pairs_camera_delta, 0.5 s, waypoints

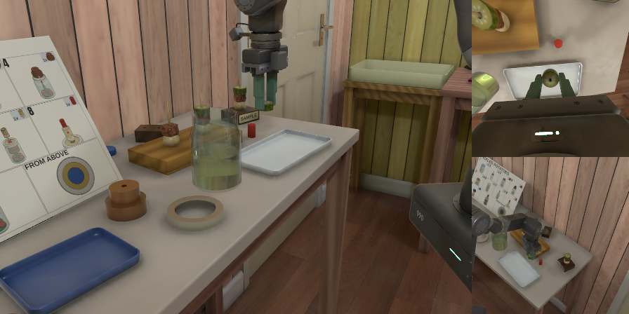R 66 -124 958, 2 93 37, 62 -30 72, 34. Camera 340, -2 -93 -37

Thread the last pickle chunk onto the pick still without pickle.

position x=-104 y=-30 z=-52 rotation rx=-0.2 ry=-0.1 rz=+0.3 grip=-2
